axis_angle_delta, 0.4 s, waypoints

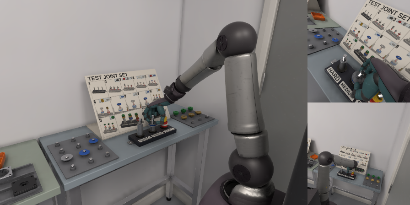R 507 -93 43, -4 26 -97, 99 17 0, 20, tips 17 22 107, 17 70 108, 6 44 68, -10 41 61, -21 41 55. Base. Camera -28 547 428, 61 -73 -32, -76 -64 3

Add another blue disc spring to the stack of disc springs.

position: 0.0 0.0 0.0; gripper: 2.6; thumb: -0.1 -0.5 0.0; index: -0.1 0.5 0.0; middle: 0.0 0.0 0.0; ring: 0.0 0.0 0.0; little: 0.0 0.0 0.0
